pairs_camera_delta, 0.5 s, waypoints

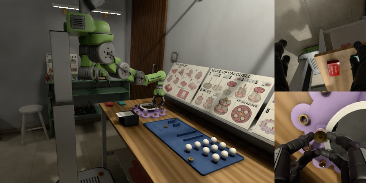R 179 118 1463, -4 97 25, -98 -8 18, 19, tips 18 -17 147, 18 18 146, -18 6 142, -18 -6 142. L -352 -63 1737, -4 97 25, 99 1 12, 126, tips 18 74 147, 18 -74 147, -18 -74 147, -18 74 147. Base. Camera 539, 4 -97 -25

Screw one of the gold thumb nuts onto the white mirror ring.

R: position x=+14 y=+3 z=-14 rotation rx=-2.5 ry=+66.6 rz=+17.3 grip=-15 thumb thumb_x=+0 thumb_y=+14 thumb_z=-5 index index_x=+0 index_y=-19 index_z=-7 middle middle_x=+0 middle_y=-6 middle_z=-2 ring ring_x=+0 ring_y=+6 ring_z=-2 | L: position x=+0 y=+0 z=+0 rotation rx=+0.1 ry=+0.0 rz=+0.0 | base forward=+0 left=+0 turn_left=+0.0
